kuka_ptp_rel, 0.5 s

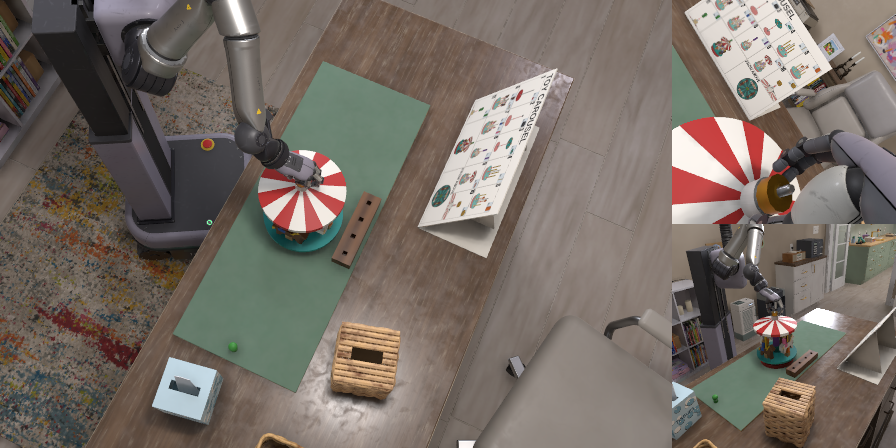R joints 144 -11 -54 133 -74 45 70, 374 -364 262, 0 0 -100, 95 -30 0, 40, tips 12 13 104, 20 65 105, 5 66 105, -9 34 55. Torso joints 817. Base. Camera 345 -1005 1671, 6 35 -93, 100 -8 4

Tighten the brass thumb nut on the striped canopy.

PTP_REL {A1 -1.03, A2 13.67, A3 -2.56, A4 -14.90, A5 -24.98, A6 19.10, A7 -21.89}
GRIP(39.0)
SET_thumb({thumb_x 1.1, thumb_y 0.5, thumb_z 0.0})
